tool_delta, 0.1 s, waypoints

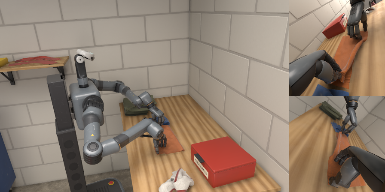R 37 827 1178, 2 100 2, 26 -2 96, 50, tips 16 13 124, 27 80 125, 6 80 125, -16 80 121. L 48 795 1415, 4 100 -4, -81 6 59, 0, tips 16 -39 124, 24 -52 125, 6 -51 126, -13 -48 121. Base. Camera 844, -2 37 93, 100 6 0

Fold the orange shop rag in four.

R500499506500501501496t500503500i500497500m500497500r500497500 L499499501500500499500t507458476i498523487m500516491r499500500 B500500500
